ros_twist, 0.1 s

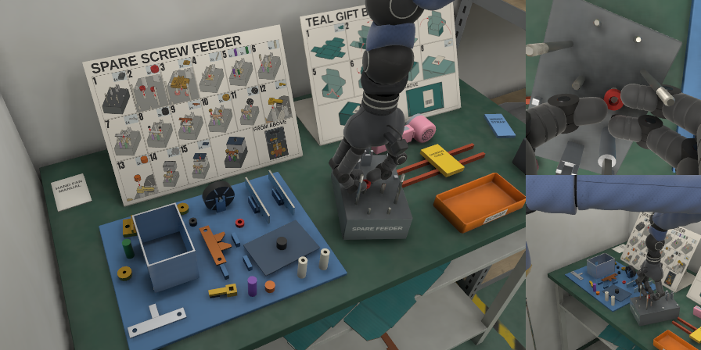R 603 -406 89, -3 2 -100, 43 90 1, 5, tips 0 -17 159, 15 15 160, -15 6 159. Base. Camera 268 198 734, 52 -51 -69, -69 -72 0

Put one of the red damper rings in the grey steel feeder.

twist: {linear: {x: 0.001, y: -0.001, z: -0.028}, angular: {x: 0.00, y: 0.00, z: 0.00}}
gripper: {position: 0.000}
thumb: {thumb_x: 0.000, thumb_y: 0.000, thumb_z: 0.000}
index: {index_x: 0.000, index_y: 0.000, index_z: 0.000}
middle: {middle_x: 0.000, middle_y: 0.000, middle_z: 0.000}
cmd_vel: {linear: {x: 0.000, y: 0.000}, angular: {z: 0.00}}
